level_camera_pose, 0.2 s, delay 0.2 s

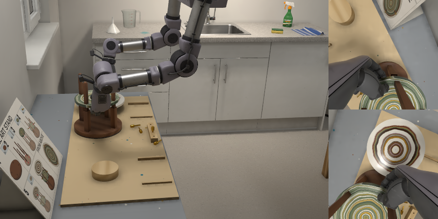R -282 666 1757, -13 49 -86, 0 87 49, 8, tips 15 36 123, 22 59 125, 5 59 125, -12 43 56, -28 40 50. L -285 666 1579, -30 47 83, -10 -88 47, 8, tips 16 -36 123, 22 -60 125, 5 -59 125, -12 -43 56, -28 -40 51. Base. Camera 1629, 1 39 92, 100 -3 0
R429666689487549414500587549008t500500500i500500500m500500500r500500500l500500500 L429667645470547583490412547008t500500500i500500500m500500500r500500500l500500500 B500500500

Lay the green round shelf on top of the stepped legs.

R429671689487549414500587550000t503529486i498480491m500483491 L429671645470548582490413547000t504472487i499517493m500515492
